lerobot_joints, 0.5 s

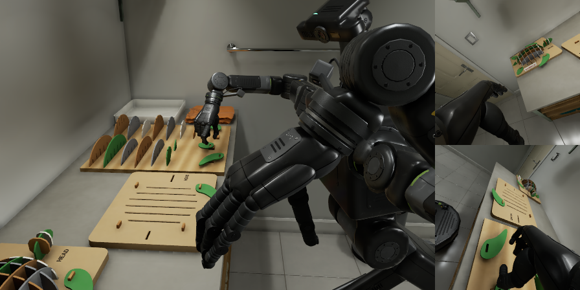R joints 117 99 -103 107 119 -73 -53, 363 -427 874, -2 2 -100, 52 85 0, 30, tips 16 16 110, 15 80 112, 6 43 74, -10 40 66, -22 39 60. L joints 24 95 31 103 96 -98 16, 376 471 1110, 0 0 -100, -100 0 0, 96, tips 15 12 123, 21 -106 124, 4 -106 125, -13 -107 122, -28 -104 102. Torso joints 185. Base. Camera 454 799 1362, -9 -92 -38, -100 10 -1
{"right_j1.pos": 117.3, "right_j2.pos": 99.3, "right_j3.pos": -103.3, "right_j4.pos": 107.1, "right_j5.pos": 118.6, "right_j6.pos": -72.9, "right_j7.pos": -53.1, "right_grip.pos": 32, "right_thumb_x.pos": 15.8, "right_thumb_y.pos": 16.1, "right_thumb_z.pos": 110.0, "right_index_x.pos": 15.2, "right_index_y.pos": 79.6, "right_index_z.pos": 111.8, "right_middle_x.pos": 6.0, "right_middle_y.pos": 43.3, "right_middle_z.pos": 74.0, "right_ring_x.pos": -9.9, "right_ring_y.pos": 39.9, "right_ring_z.pos": 66.0, "right_little_x.pos": -21.7, "right_little_y.pos": 39.3, "right_little_z.pos": 59.8, "left_j1.pos": 24.4, "left_j2.pos": 94.5, "left_j3.pos": 30.5, "left_j4.pos": 103.4, "left_j5.pos": 96.2, "left_j6.pos": -97.5, "left_j7.pos": 15.9, "left_grip.pos": 100, "left_thumb_x.pos": 15.0, "left_thumb_y.pos": 12.0, "left_thumb_z.pos": 123.1, "left_index_x.pos": 21.1, "left_index_y.pos": -105.6, "left_index_z.pos": 124.2, "left_middle_x.pos": 4.0, "left_middle_y.pos": -106.2, "left_middle_z.pos": 125.3, "left_ring_x.pos": -12.6, "left_ring_y.pos": -106.9, "left_ring_z.pos": 121.5, "left_little_x.pos": -28.2, "left_little_y.pos": -104.4, "left_little_z.pos": 102.2, "t1.pos": 184.7, "forward.pos": 0.0, "left.pos": 0.0, "turn_left.pos": 0.0}

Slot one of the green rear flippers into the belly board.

{"right_j1.pos": 114.5, "right_j2.pos": 101.9, "right_j3.pos": -101.0, "right_j4.pos": 105.4, "right_j5.pos": 110.9, "right_j6.pos": -68.9, "right_j7.pos": -36.5, "right_grip.pos": 39, "right_thumb_x.pos": 14.3, "right_thumb_y.pos": 10.9, "right_thumb_z.pos": 114.0, "right_index_x.pos": 15.1, "right_index_y.pos": 83.6, "right_index_z.pos": 114.8, "right_middle_x.pos": 6.0, "right_middle_y.pos": 43.1, "right_middle_z.pos": 74.3, "right_ring_x.pos": -9.9, "right_ring_y.pos": 39.9, "right_ring_z.pos": 66.1, "right_little_x.pos": -21.5, "right_little_y.pos": 39.4, "right_little_z.pos": 59.9, "left_j1.pos": 24.4, "left_j2.pos": 94.5, "left_j3.pos": 30.5, "left_j4.pos": 103.5, "left_j5.pos": 96.2, "left_j6.pos": -97.5, "left_j7.pos": 15.9, "left_grip.pos": 100, "left_thumb_x.pos": 15.0, "left_thumb_y.pos": 12.0, "left_thumb_z.pos": 123.1, "left_index_x.pos": 21.1, "left_index_y.pos": -105.6, "left_index_z.pos": 124.2, "left_middle_x.pos": 4.0, "left_middle_y.pos": -106.2, "left_middle_z.pos": 125.3, "left_ring_x.pos": -12.6, "left_ring_y.pos": -106.9, "left_ring_z.pos": 121.5, "left_little_x.pos": -28.2, "left_little_y.pos": -104.4, "left_little_z.pos": 102.2, "t1.pos": 184.7, "forward.pos": 0.0, "left.pos": -0.1, "turn_left.pos": 0.0}
